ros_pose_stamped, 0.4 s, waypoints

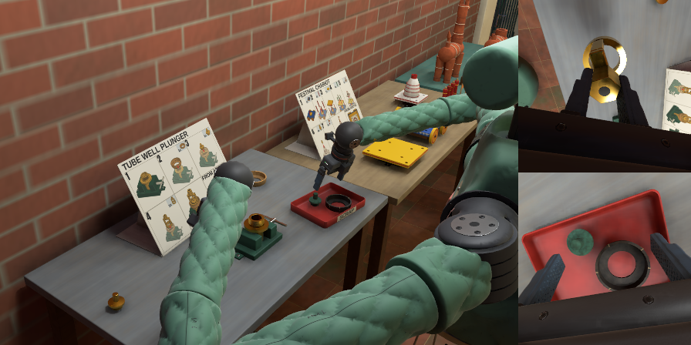R 580 -473 90, 29 -14 -95, -42 -91 0, 104. L 629 226 242, 31 -1 -95, 83 -48 28, 29. Camera 80 1105 1008, 38 -79 -48, -89 -45 2
right_pose: {position: {x: 0.5804, y: -0.4734, z: 0.0901}, orientation: {x: 0.964, y: -0.210, z: 0.158, w: 0.037}}
right_gripper: {position: 0.1037}
left_pose: {position: {x: 0.6290, y: 0.2257, z: 0.2422}, orientation: {x: 0.849, y: 0.504, z: 0.133, w: 0.083}}
left_gripper: {position: 0.0289}

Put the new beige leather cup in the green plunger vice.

right_pose: {position: {x: 0.7291, y: -0.4819, z: 0.0974}, orientation: {x: 0.970, y: -0.179, z: 0.165, w: 0.029}}
left_pose: {position: {x: 0.6298, y: 0.2248, z: 0.2429}, orientation: {x: 0.849, y: 0.504, z: 0.134, w: 0.084}}
left_gripper: {position: 0.0001}
